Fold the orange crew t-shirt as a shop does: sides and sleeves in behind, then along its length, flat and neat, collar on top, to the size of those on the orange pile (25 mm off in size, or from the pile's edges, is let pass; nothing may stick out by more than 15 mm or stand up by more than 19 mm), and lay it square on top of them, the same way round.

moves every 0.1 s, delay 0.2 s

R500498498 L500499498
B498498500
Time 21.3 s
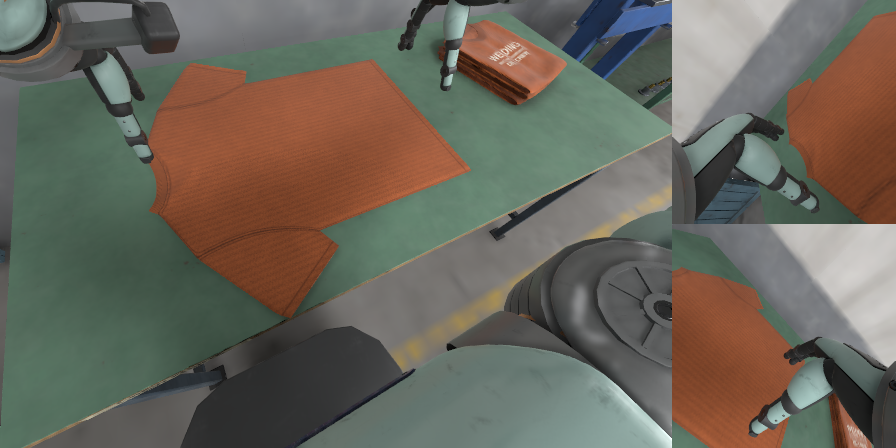C561 R535548341500600500457500590081t513490603i518589604m503590605e613518290 L450553306500600500543500410081t513510603i518411604m503410605e395513249 E474550

B494492500
B488485500
B482477500
L505496498 B476470500
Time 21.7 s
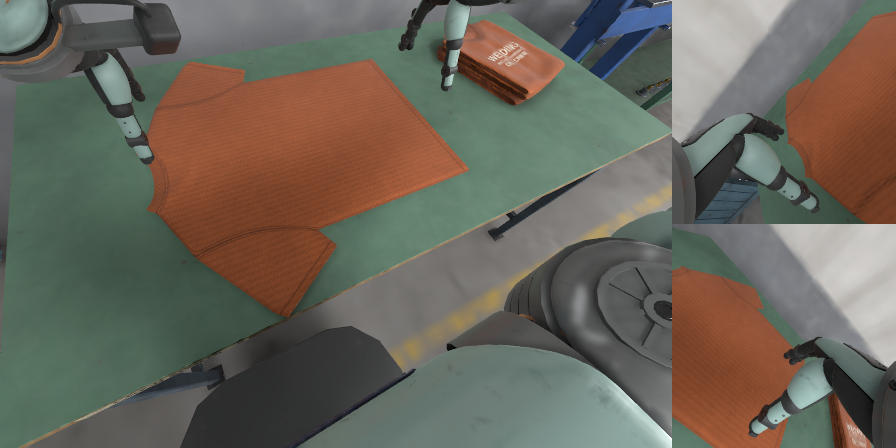C561 R536548340500600499457501590081t513490603i518589604m503590605e615518290 L451553306500600500543499410081t513510603i518411604m503410605e397512249 E474550

R504499499 L504497499 B471464500
B466458501
B463454501
B461451500
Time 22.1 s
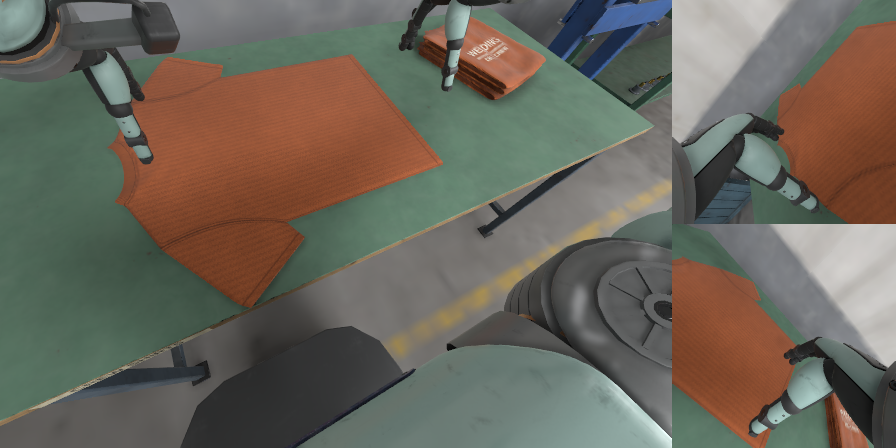C561 R535548340500600500457500590081t513490603i518589604m503590605e614518290 L451553306500600500543500410081t513510603i518411604m503410605e395512249 E474550

B459449500
B458447500
B458447500
B459448500
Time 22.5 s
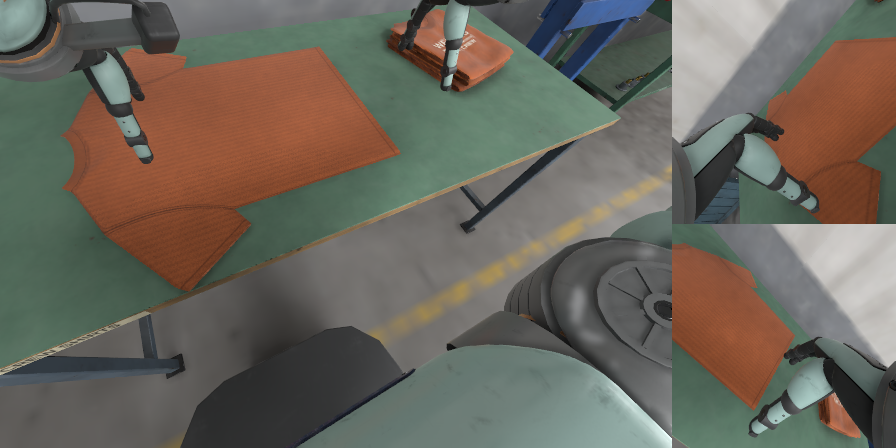C561 R535548341500600499457500590081t513490603i518589604m503590605e613518290 L450553306500600500543500410081t513510603i518411604m503410605e395512249 E474550

B461451501
B464455501
B468460500
B472465500
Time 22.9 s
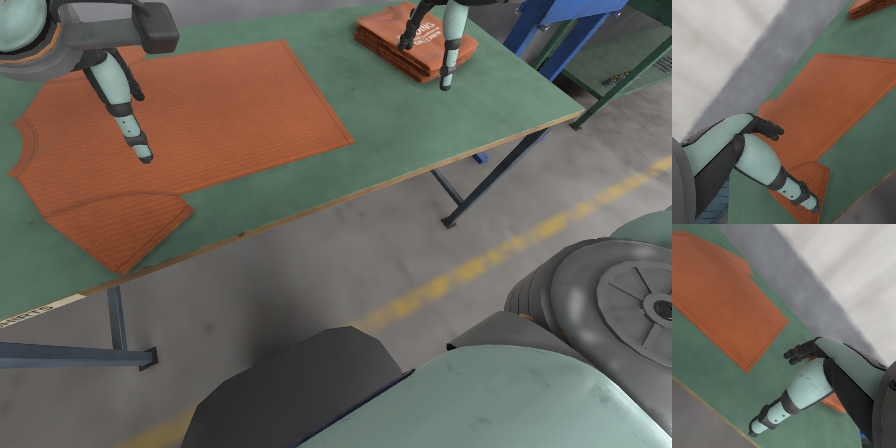C561 R535549341500600499457500590081t513490603i518589604m503590605e612518291 L450553307500600500543500410081t513510603i518411604m503410605e394513249 E474550

B476471500
B482478500
B488485500
B495493500
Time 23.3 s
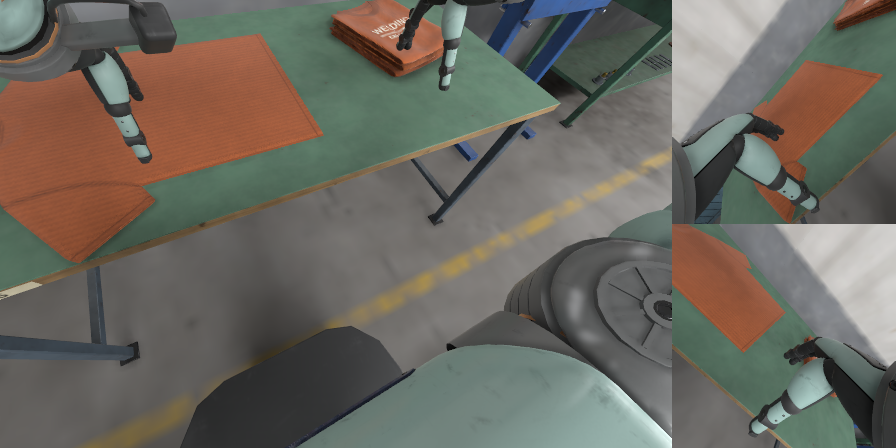C561 R534549341500600499457500590081t513490603i518589604m503590605e611518291 L450553307500600500543500410081t513510603i518411604m503410605e393513249 E474550

hold
hold
hold
hold
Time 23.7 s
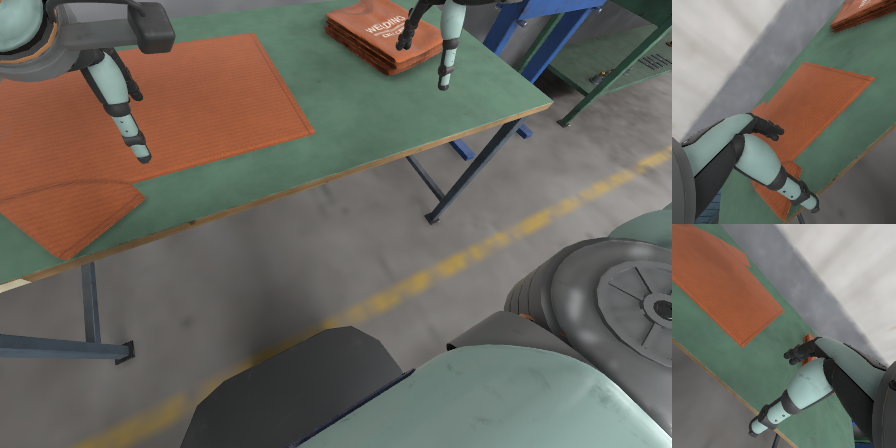C561 R535549341500600499457501590081t513490603i518589604m503590605e613518291 L450553307500600500543500410081t513510603i518411604m503410605e394513249 E474550

hold
hold
hold
hold
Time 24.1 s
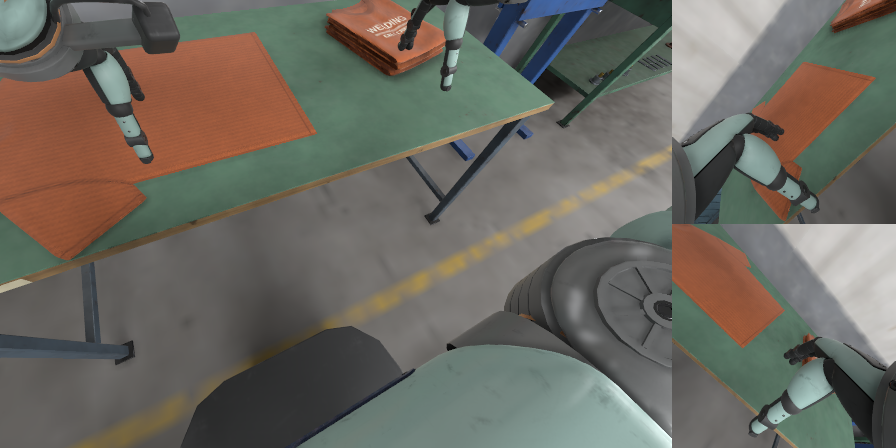C561 R535548341500600499457500590081t513490603i518589604m503590605e613518291 L450553306500600500543500410081t513510603i518411604m503410605e394513249 E474550

hold
hold
E512497
E539489
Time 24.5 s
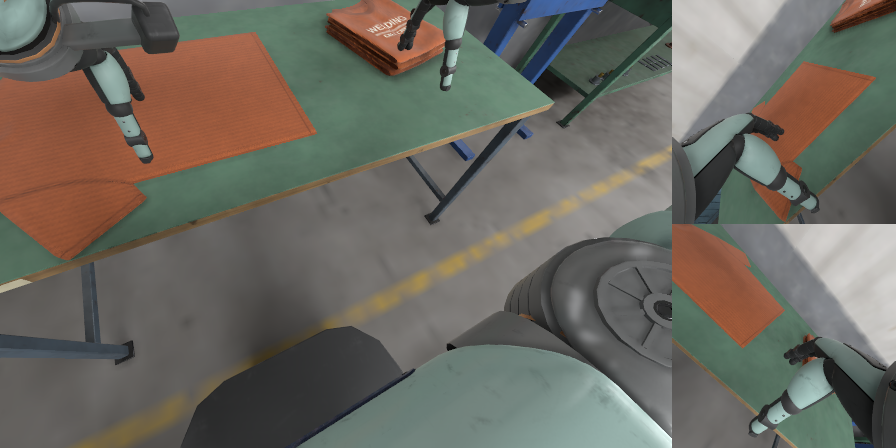C561 R535548341500600499457500590081t513490603i518589604m503590605e613518290 L450553306500600500543500410081t513510603i518411604m503410605e395513249 E474550

E571481
E593475
E596474
E577479
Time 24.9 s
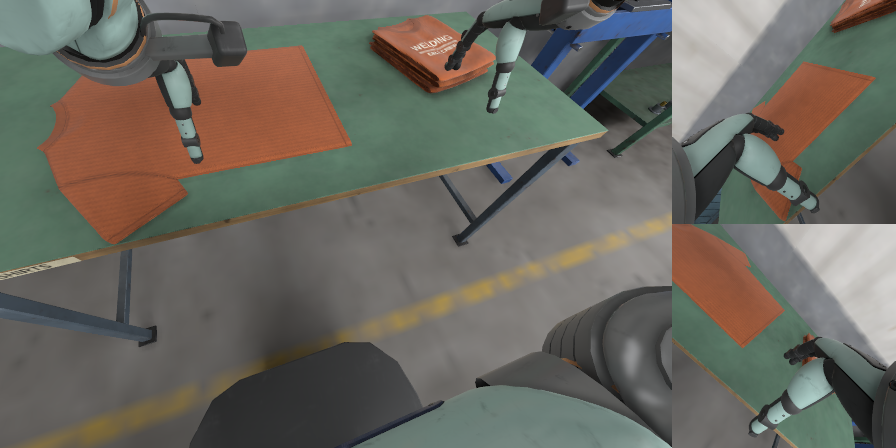C559 R560549328500600499479500598081t513490603i518589604m503590605e624519261 L470554315500600500521500402081t513510603i518411604m503410605e402513272 E487546

hold
hold
hold
hold
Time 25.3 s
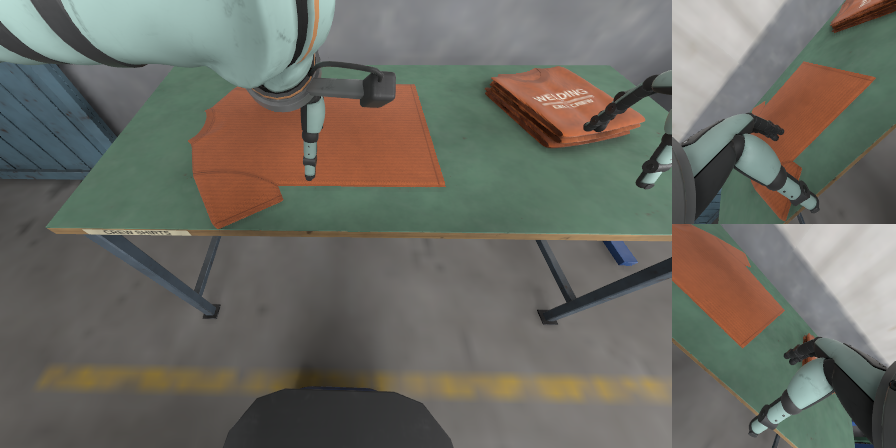C555 R584550308500600500505500600081t513490603i518589604m503590605e628520227 L493555318500600500495500400081t513510603i518411604m503410605e417514294 E502542

hold
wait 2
R497501502t500501500i500499500 L496501500500498500500t500499500i500501500
R495504506t500508502i500495501m500497500 L493503502500497500500t500492502i500505501m500503500
R493507512t500502501i500499501m500498500 L489506505500497500500t500498501i500501501m500502500
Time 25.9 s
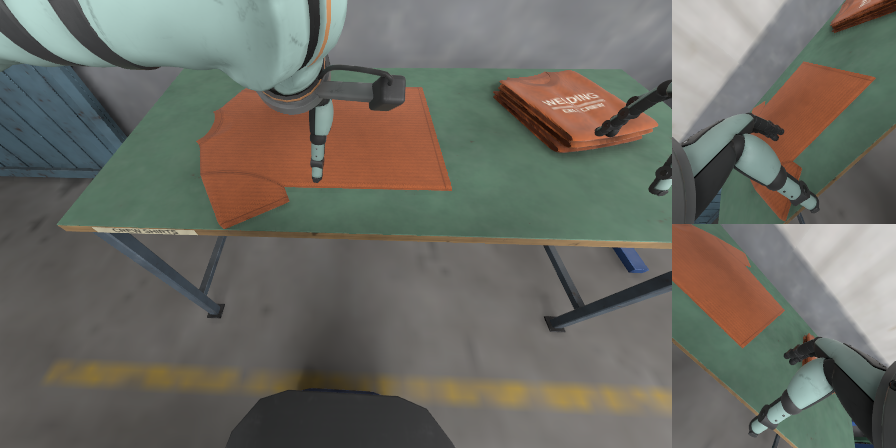C555 R584551308500600500505500600081t513490603i518589604m503590605e628520227 L493555318500600500496500400081t513510603i518411604m503410605e417515295 E503542

R491511517t500507501i500495501 L485510507500496500500t500493501i500505501
R488515522t500515502i500490502m500496501 L481514509500496500500t500485502i500510502m500504501
R485519526t500503500i500495500m500495500 L478517511500496500500t500497500i500505500m500505500
R484522530 L475520513500496500500
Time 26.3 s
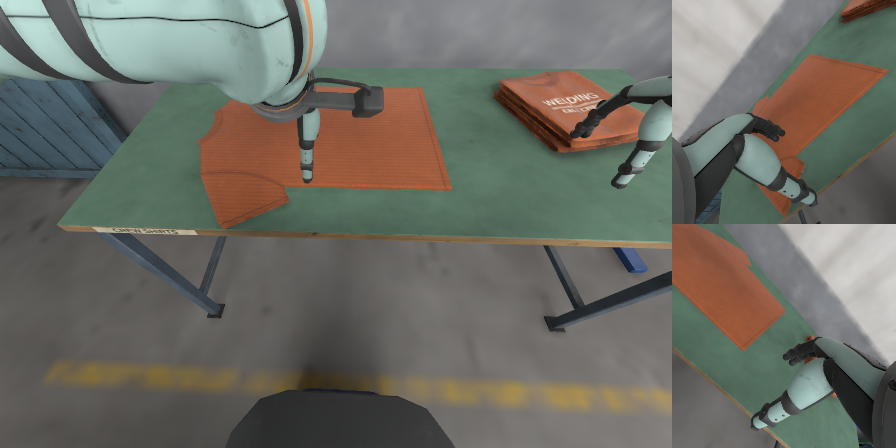C555 R580556316499600499505501600074t513498605i518582606m503587605e628523237 L487560322500600500501500400074t513502605i518418606m503413605e412518294 E503542

R483524532t500497499i500500499m500496500 L472521514501496500500t500503499i500500499m500504500
R482525534t500499500i500501500m500500499 L471523514501496500500t500502500m500501500
R482527535t500509501i500494501m500497500 L471524514500496500500t500490501i500507501m500503500
R482528535t500501500i500498500m500498500 L471525515500496500500t500499500i500502500m500502500
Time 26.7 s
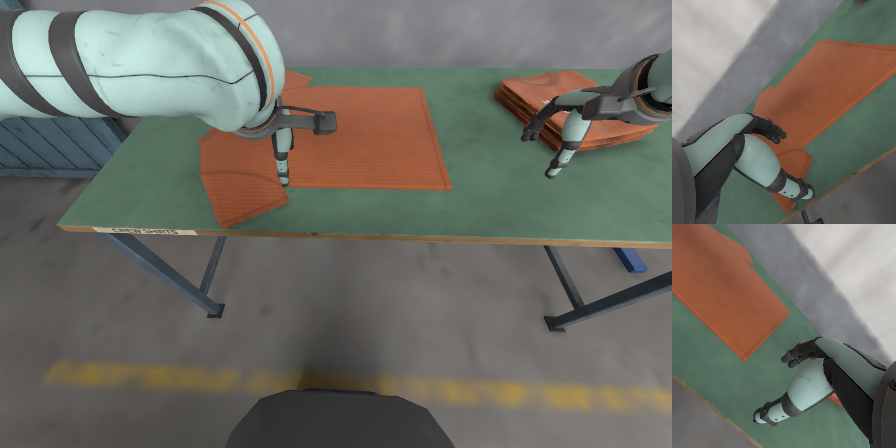C555 R574567330500600499505501600069t513499605i518580605m503582605e625530253 L476570328500600500508500400069t513501605i518421605m503418606e403526292 E503542

R482529534t500502499i500496499m500495500 L471525515500496500500t500498499i500503500m500505500
R483528532t500500499i500498499m500495500 L472525514501497500500t500501499m500505500
R484528531i500496500m500495500 L474525513501497500500t500499499i500503500m500505500
R486526528t500503500m500495500 L477523511500496500500t500496500i500503500m500505500
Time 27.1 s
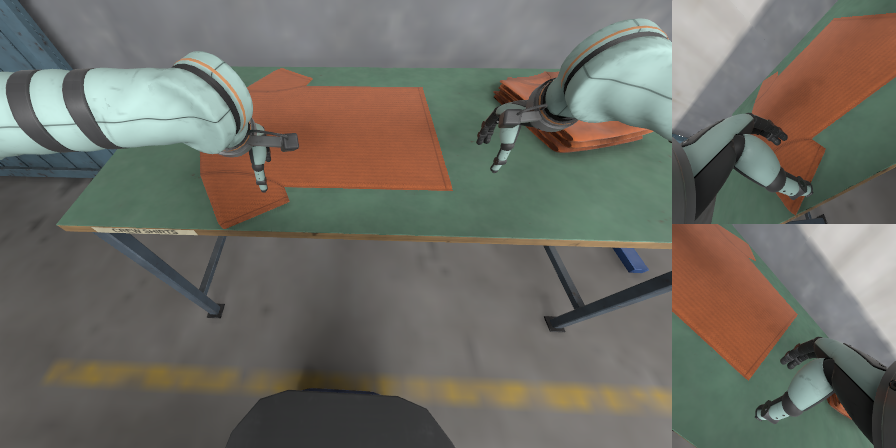C555 R566581345500600499505501600062t513502605i518575605m504578605e618539268 L463582335500600500513500401062t513498605i518424605m504422605e395534288 E503542

R488525524t500508500i500493500m500497500 L480522509500496500500t500492500i500505500m500502500
R491522518t500502500i500498500 L484520507500496500500t500498500i500501500m500502500
R493520514502500499500t500504500i500497500m500498500 L487519506501496500500t500496500i500502500m500502500
R495518510t500513499i500492499m500493499 L490518504501497500500t500487499i500509499m500506499
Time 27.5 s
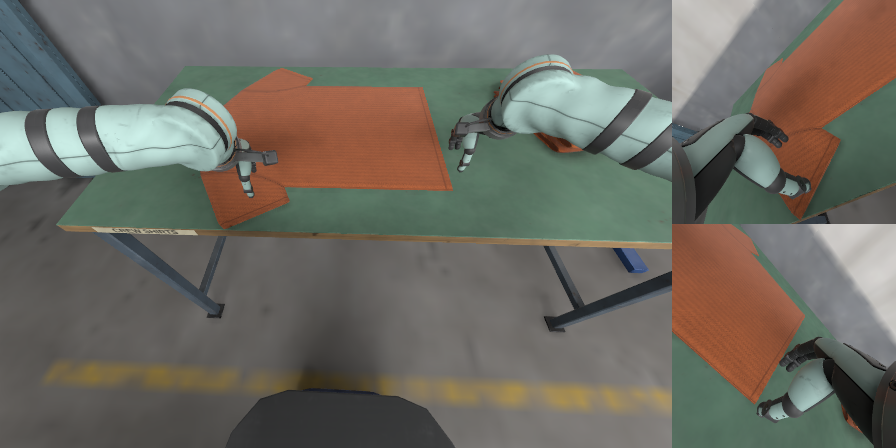C555 R561592356500600499505501600052t513508605i518570605m504574605e610547277 L455593340500600499519499402053t513492605i518428605m504426605e391540285 E503542

R497518506t500501500i500499500m500498500 L492517502500497500500t500499500i500502500m500502500
R498517505t500503500i500499500m500498500e493508505 L494517502t500496500i500503500m500503500
R497518505t500495500i500504500 L495518502500498500500t500505500i500497500
R497517504i500502500m500499500 L495518502500497500500m500501500
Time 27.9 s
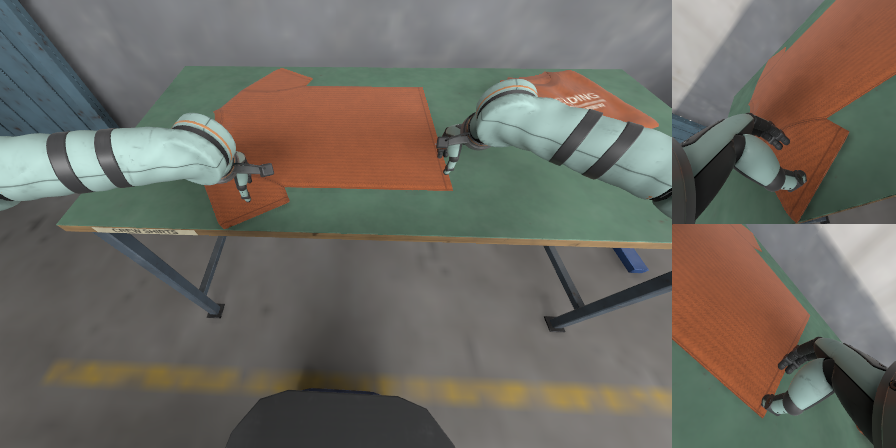C555 R559601360501600500505500600044t513512605i518567605m504570605e607552280 L451601342500600500523500403044t513488604i518432605m504430605e390545285 E503542

R498517504t500498500i500501500 L495516502t500502500i500499500m500501500
R499514503m500499500 L496514501501498500500
R498511502t500501500m500500501 L497512500501497500500t500499500
R499507501i500499500m500499500 L497508500i500501500m500501500
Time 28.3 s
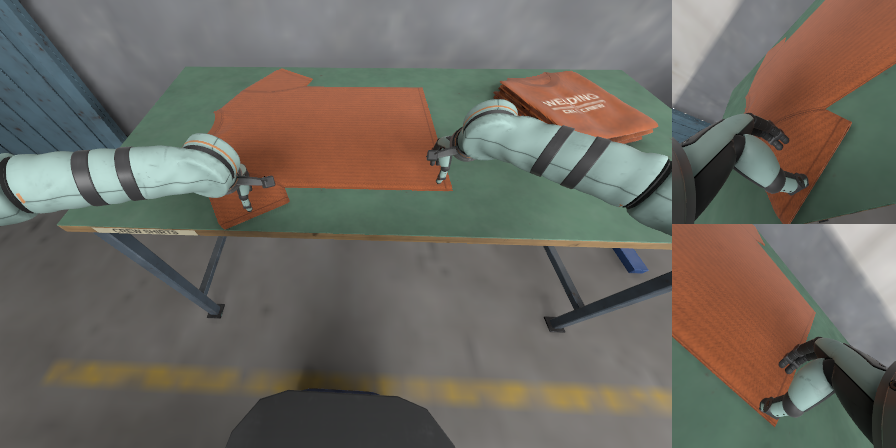C555 R558609363501600500505500600047t513510604i518569605m504569605e605556281 L449609343500600500526500404046t513490604i518431605m504431605e390549285 E503542

R499504500 L498504499500498500500
L500501499
R500499499
hold
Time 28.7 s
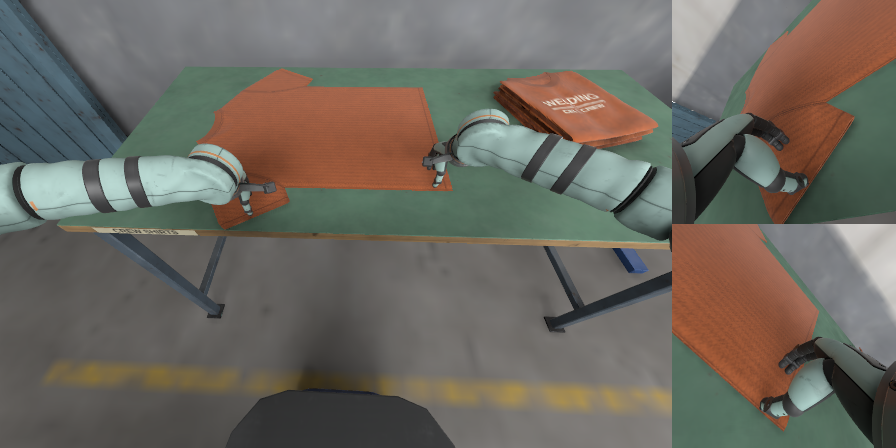C555 R558612363501600500505500600045t513510604i518568605m504569605e604558282 L448612343500600500529500404045t513489604i518432605m504432605e390551285 E503542

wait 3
R500497498 L500498498
L500497498
R500497498
hold
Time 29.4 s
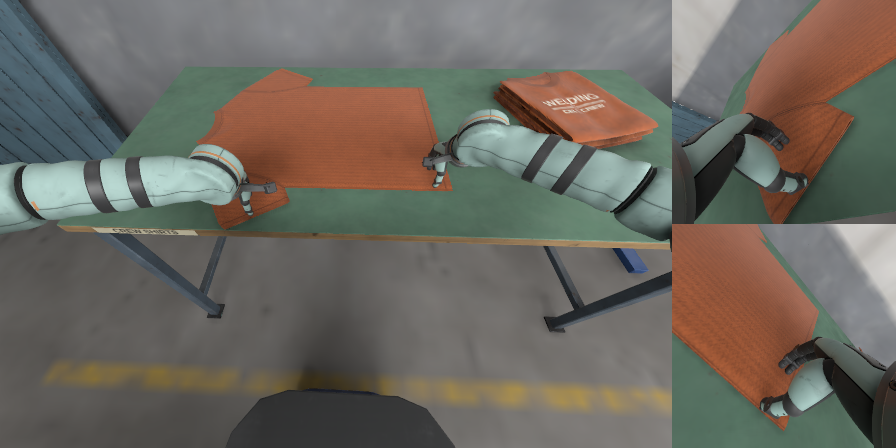C555 R558612363501600500505500600045t513510604i518568605m504569605e604558282 L448612343500600500529500404045t513489604i518432605m504432605e390551285 E503542

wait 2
R500500499 L500500499
R500502500 L500502500
R500504500 L500504500
R500504500 L500504500
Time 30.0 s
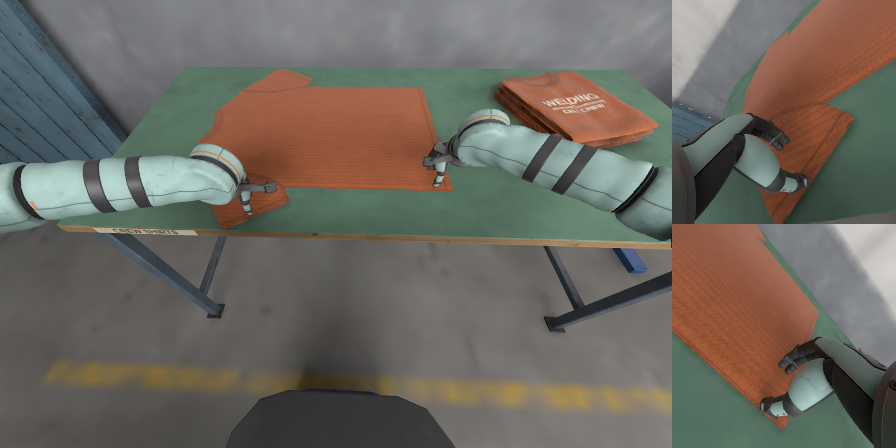C555 R558612363501600500505500600045t513510604i518568605m504569605e604558282 L448612343500600500529500404045t513489604i518432605m504432605e390551285 E503542

R500502499 L499504500
R500501499 L499504500
L500503500
L500502499
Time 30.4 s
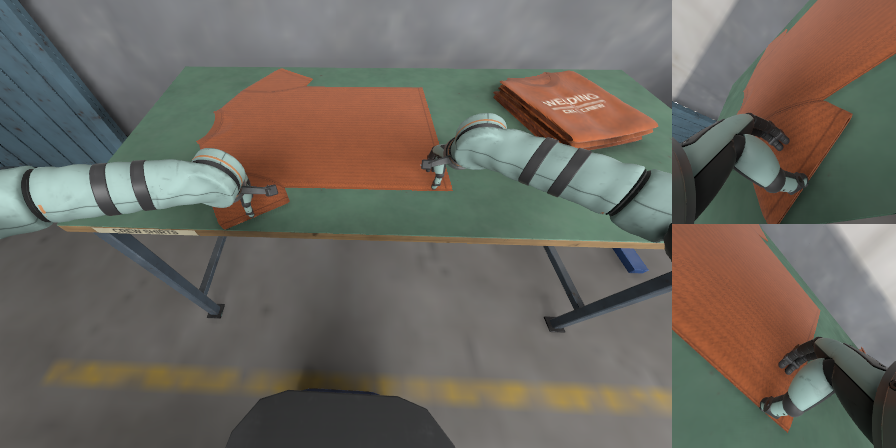C555 R558614363501600500505500600045t513510604i518568605m504569605e603559282 L448615344500600500529500404045t513489604i518432605m504432605e391552285 E503542

R500500499 L500503499
R500501500
R500502500
R500502500 Lm500499500
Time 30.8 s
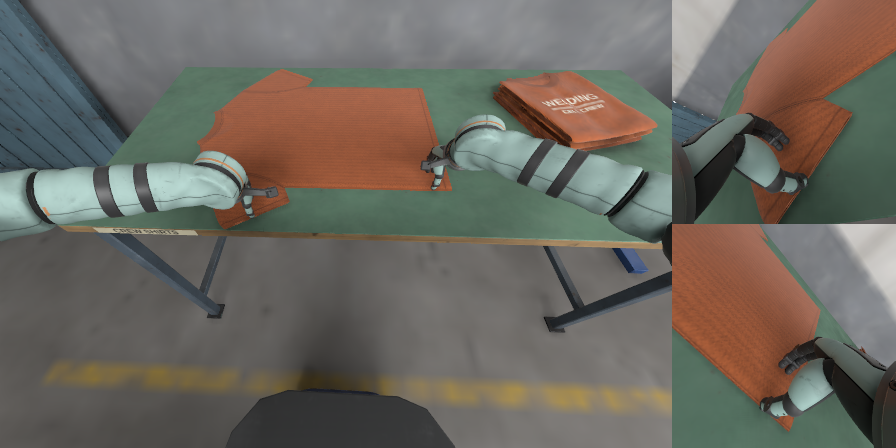C555 R558615364501600500505499600045t513510604i518568605m504569605e603560282 L448615344500600500529500404045t513490604i518432605m504432605e391553286 E503542

R500501500
R499501499
L500502499m500499501
Li500499500
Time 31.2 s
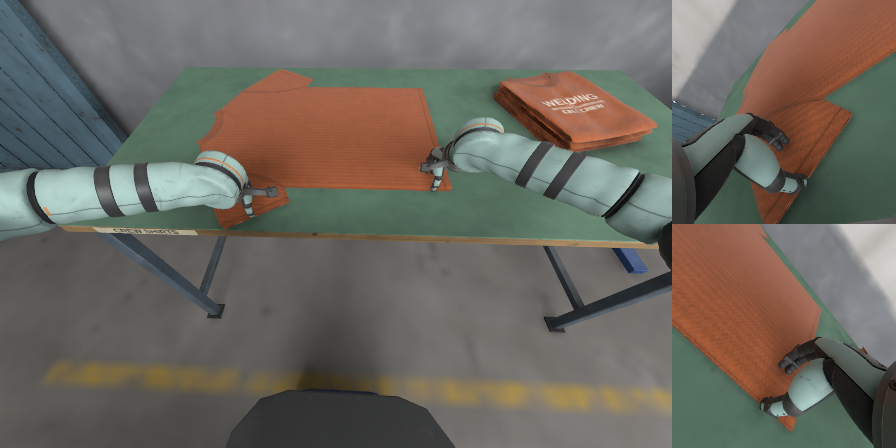C555 R558616364501600501505499600045t513510604i518568605m504568605e603560282 L448615344500600500529500404045t513490604i518432605m504432605e391553286 E503542

Lm500499501
R500501499
Lm500498501
Rm500499501
Ri500500501
hold
Rt500502500i500499500m500498500 Lt500498501i500501501m500500501
Rt500507500i500496500 Lt500493500i500504500m500502500
Rt501516498i500490499m500495499 Lt501485498i500510499m500505499
Rt501520496i500486498m500493499 Lt502478495i500514497m500508498
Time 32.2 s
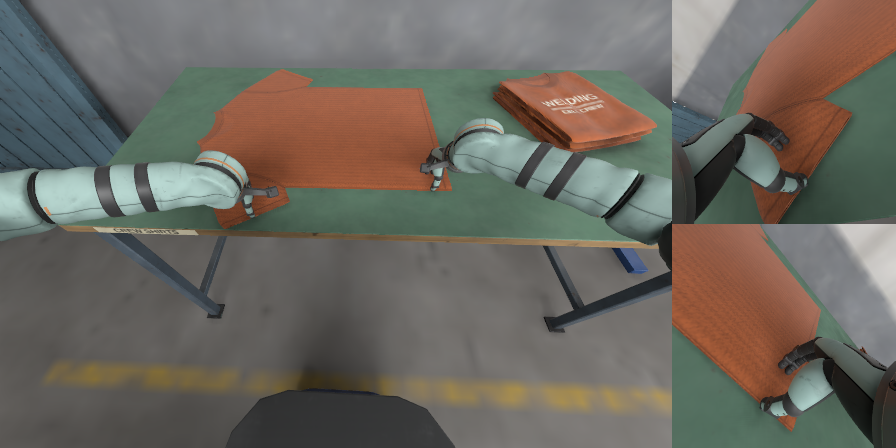C555 R558616364501600501505499600041t513514604i518567606m504567605e603560283 L448615344500600500529500404041t513487605i518433606m503433605e391553286 E503542

Rt501515497m500493499 Lt501483496i500512498m500507499
Rt500506499i500493499m500494500 Lt500493499i500507499m500505500
Rt500498501 L500501498t499502502i500502501
Rt499496502i500500501 L500502498t499505502i500500501m500501501
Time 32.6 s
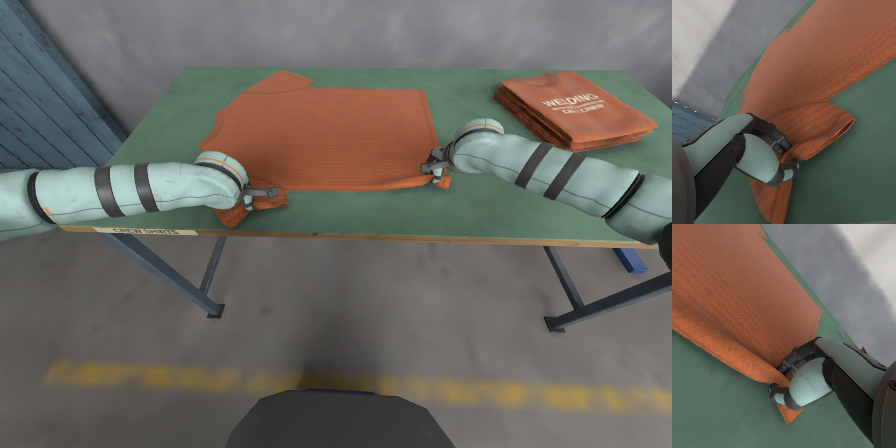C555 R558616364501600501505499600015t514530602i518555604m504560604e603560282 L448616344500600500529500404014t514469601i518445603m504441603e391553286 E503542

Rt499496502m500499501 Lm500501501
R499501499t499497501 Lt500503501
Rm500498500 L500503498t500503501i500499501
R500502499
Rt500499500m500499500
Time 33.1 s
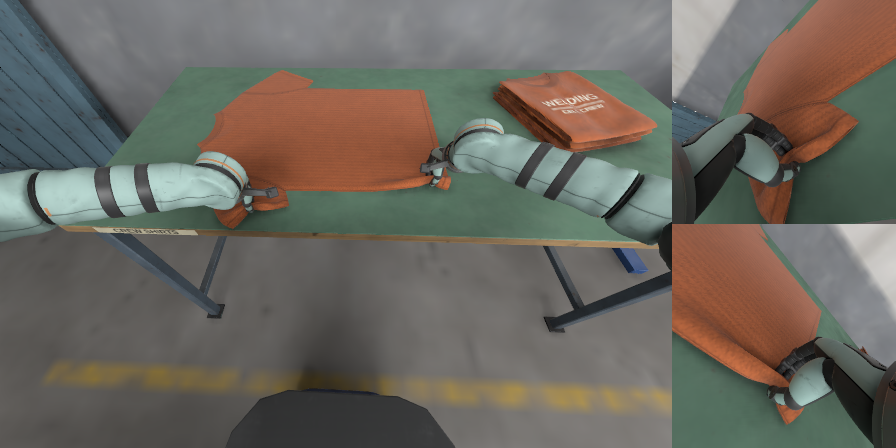C555 R558616364501600501505499600019t513525604i518555605m504557605e603560282 L448616345500600501529501404019t513475604i518445604m504443604e391553286 E503542

Rt500498501i500501501m500501501 Lt500502501i500498501m500499501
Rt500495501i500504501m500503501 Lt500505501i500495501m500497501
Rt500492501i500507501m500505501 Lt500507501i500493501m500495501
Rt500493500i500507500m500506500 Lt500507500
Ri500508500m500506500 Lt500506500i500493501m500495501
Ri500507500 L500503500t500505500i500493501m500495501
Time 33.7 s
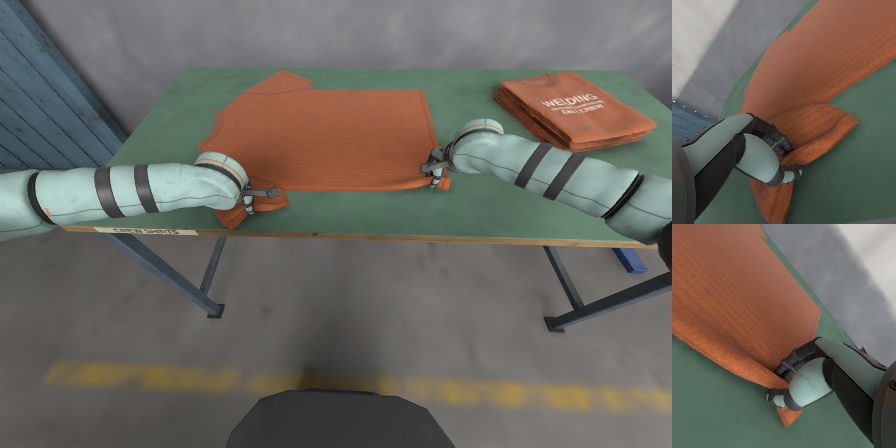C555 R558616364501600501505499600026t513519605i518557605m504559605e603560283 L448616345500600501529501404026t513480605i517443605m504441605e391553286 E503542

Ri500506501m500504501 Lt500502500i500492501
Rt500501500i500502501m500501501 Lt500498500i501495501m500498501
Rt501507499i500499500 Li501495500
Rt501516497i500492499m500496500 Lt500495499i500501500
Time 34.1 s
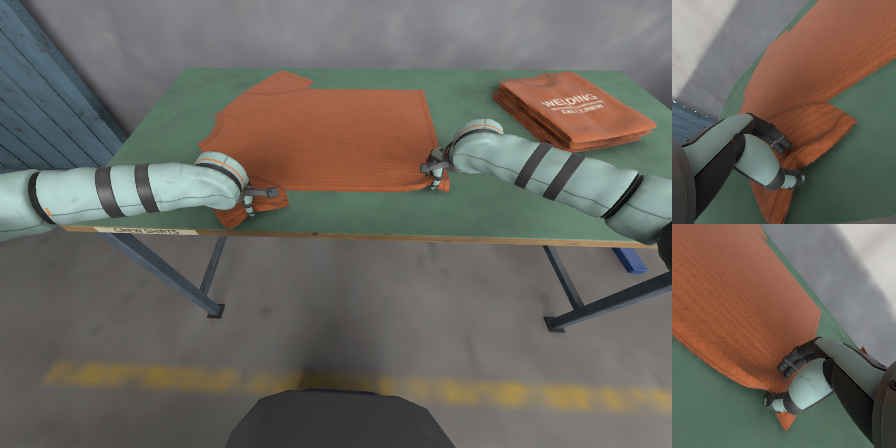C555 R558616364501600501505499600034t512516604i517562605m504563605e603560283 L448616345500600501529501404034t513485605i517439605m504438605e391553287 E503542

Rt502523493i500486496m500493498 Lt501489498i500507499m500503500
Rt502522493i500485496m500492498 Lt501483496i500511498m500505499
Rt502517494i500487497m500492498 Lt502475492i499517495m500508498
Rt500506498i500494499m500496500 Lt503474489i499519494m500510497
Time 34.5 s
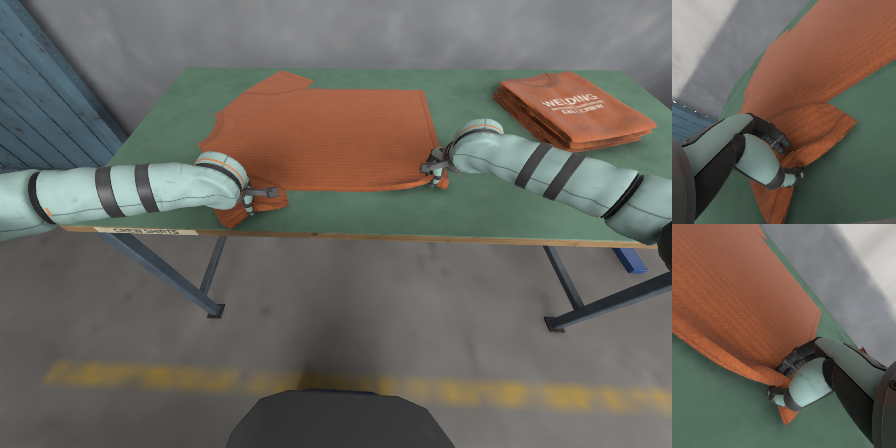C555 R558616364501600501505499600010t514533601i517554603m504558604e603560282 L448616345500600501529501404025t513478604i518441605m504440605e391553286 E503542

Rt500503500 Lt502482492m500508498
Rt500500501i500497500m500499501 Lt501491497i500510498m500504500
R499501499t499497502i500499501m500500501 L500502498t500496499i500506499m500500501
R499502499t499496502i500500501 Lt500500501i500504500m500499502
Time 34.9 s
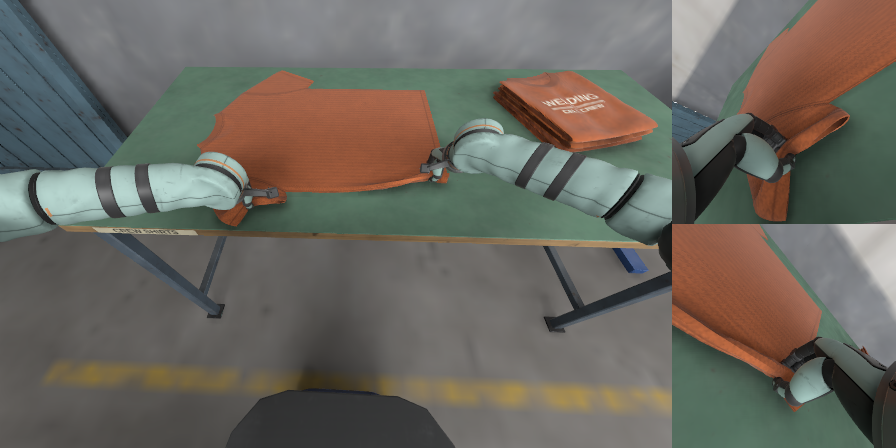C555 R558616364501600501505499600002t514537600i518551603m504553603e603560282 L448616344500600501529501404001t514463600i517450603m504449602e391553286 E503542

Rt499496502m500500501 Lt499501501i500503500
Rt500496502 Lt499502501i500502500
Rt500496501i500502501 Lt499503501i500501500m500499501
Rt500494501i500503501m500501501 Lt499506502i501497501m500497501
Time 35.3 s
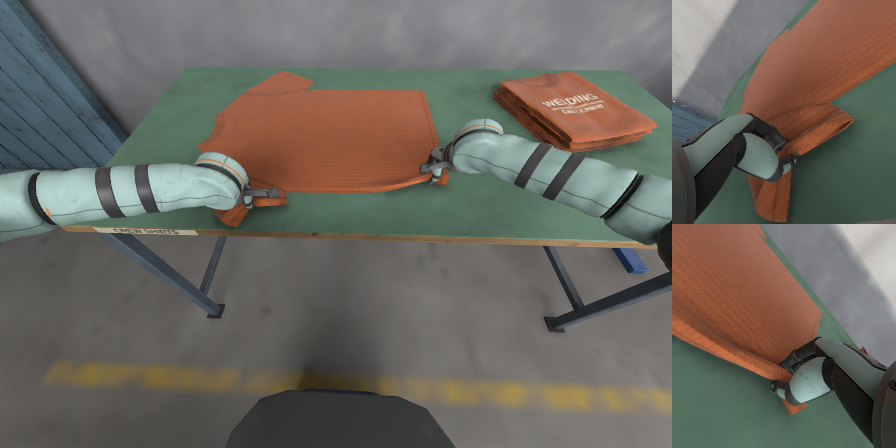C555 R558616364501600501505499600007t513532603i518550604m504553604e603560283 L448616345500600501529501404004t514466602i517451604m504449604e391553286 E503542

Rt499493501i500504501m500502501 Lt499509502i501495501m500496501
Rt500494501i500505501 Lt500508502i501494502m500496502
R500502499m500502501 Lt500506501i500493502m500496502
Rt500499500i500503501m500501501 Lt500502501i500496502m500498502
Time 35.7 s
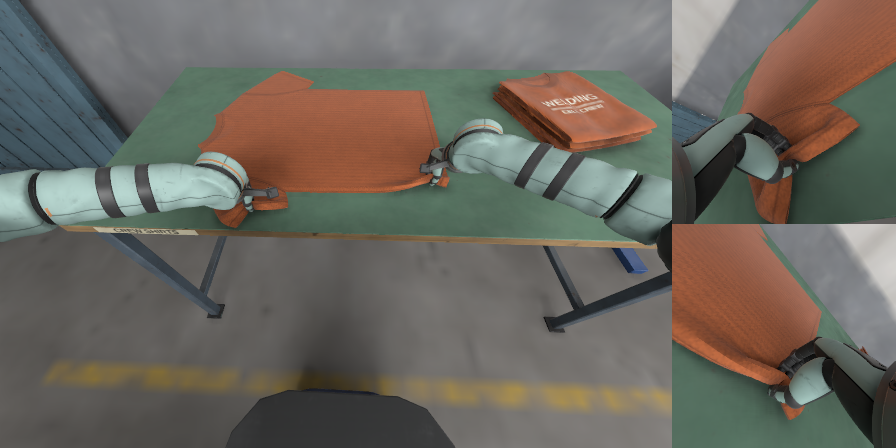C555 R558616364501600501505499600014t513526604i517551604m504554604e603560283 L448616345500600501529501404012t513473604i518450604m504448604e391553286 E503542

Rt500505499i500500501
Rt501513497i500495499m500498500 L500503500
Rt502519493i500491497m500495498 Li501496501
Rt502520492i500489496m500494498 L500503499t500498500i501498501m500500501
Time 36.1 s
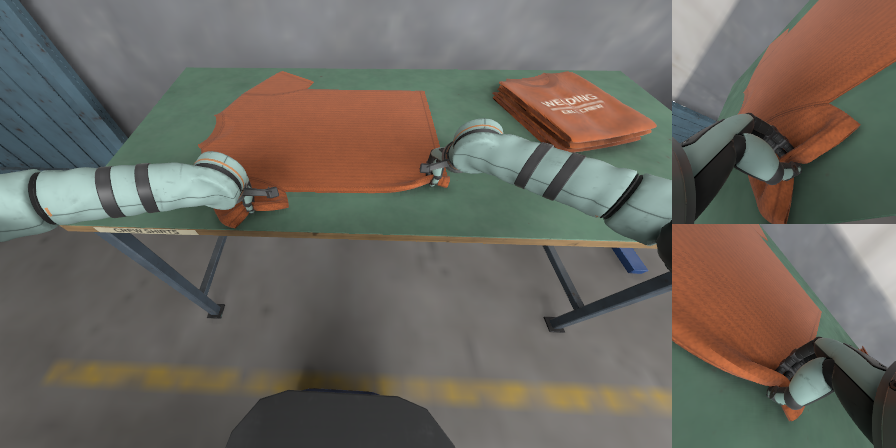C555 R558616364501600501505499600011t513529603i517551605m504553605e603560283 L448616345500600501529501404014t513475605i517449605m504448605e391553286 E503542

Rt502518491i499488495m500493497 Lt501494498i500501499
R499502499t502517492m500494498 L500502499t501488496i500506498m500502499
Rt502515493i499489496m500495499 Lt501485495i499508497m500504498
Rt502517493i500488496 Lt501486496i499508498
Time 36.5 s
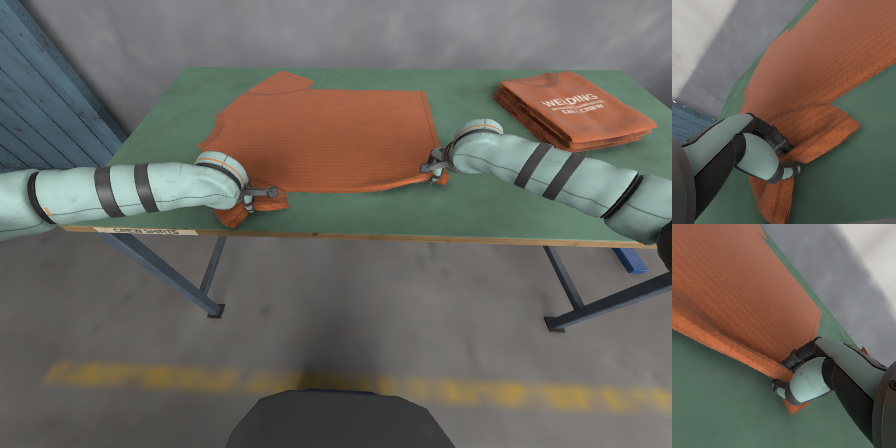C555 R558616364501600501505499600001t513536602i517549603m504550603e603560282 L448616344500600501529501404005t513468603i518452604m504449604e391553286 E503542

Rt503523488i500484493m500493497 Lt502479490i499514494m500506497
Rt503522488i500484493 L500502499t504472484i499519491m500509497
Rt503520490i500485494m500493497 Lt504474485m500508497
Rt503518492i501487495m501494498 Lt503477488i500517493m500506498
Rt502516493i500488496m501495499 L500503499t502481490i499515494m500505498
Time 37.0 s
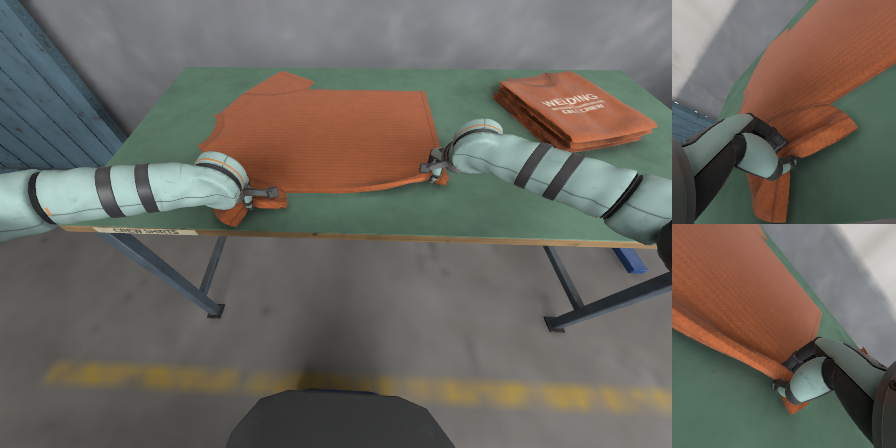C555 R558616364501600501505499600000t513536602i516549604m503549603e603560283 L448616345500600501529501404000t514465602i517453604m504452603e391553286 E503542

Rt502517492i500487495m501494498 Lt502482492i500514495
Rt503523488i500483493m500492497 Lm501505499
Rt504526486i500481491m500491496 Lt502479490i499515493m501505498
Rt505531480i500477488m500489495 L501502499t504468481i497522488m501510496
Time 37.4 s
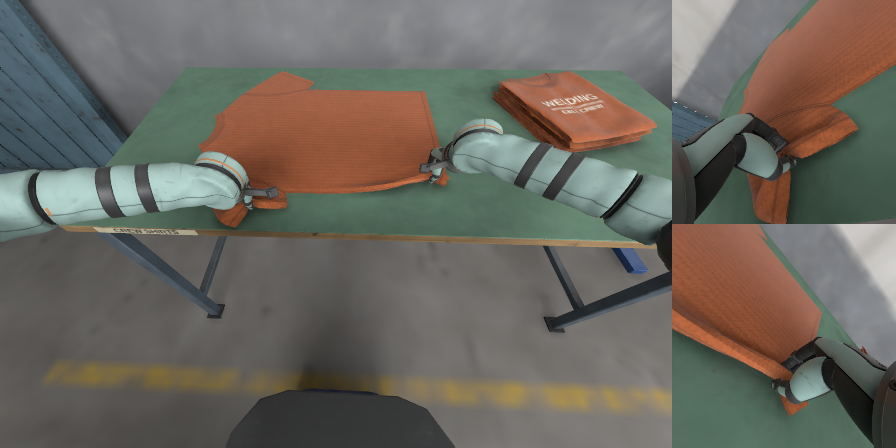C555 R558616364501600501505499600000t513536602i516549604m504548604e603561283 L448616345500600501529501404000t514466603i519453604m503453603e391553286 E503542

Rt506532479i501476487m501489494 Lt504466478i496524487m500511495
Rm501488494 Li495523487m500511494
R500502499i499476487 L500503499i497524486
Lt506466477i497524486m501511494
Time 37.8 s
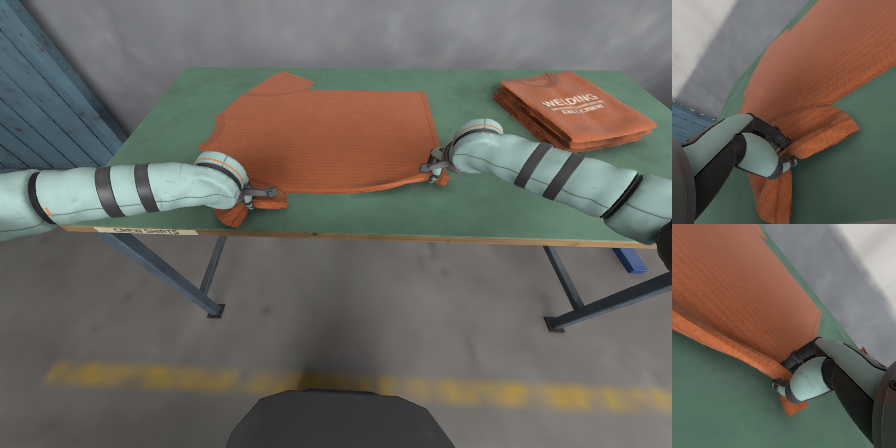C555 R558616364501600501505499600000t514536602i517548604m504548604e603560283 L448616345500600501529501404000t513465603i519454604m503454604e391553286 E503542

Rt505532478 Lt506466478
L499502498i498524486
hold
Li498525486
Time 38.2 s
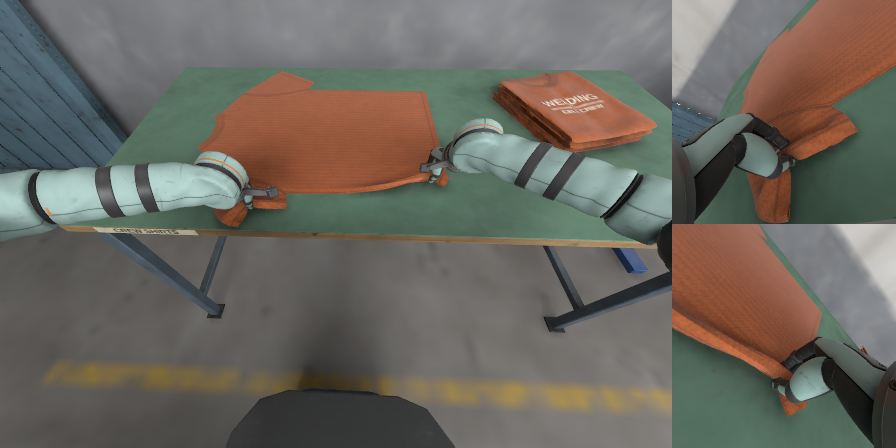C555 R558616364501600501505499600000t514536602i517549604m504548604e603560283 L448616344500600501529501404000t512464603i518454604m502455604e391553286 E503542

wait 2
R500499498499500501500 L500500498
R500497497i499475487 L500497497t507466477
R500493496499500500500 L500492496
R500489495 L499488495
R500488494t505533478 L499487493
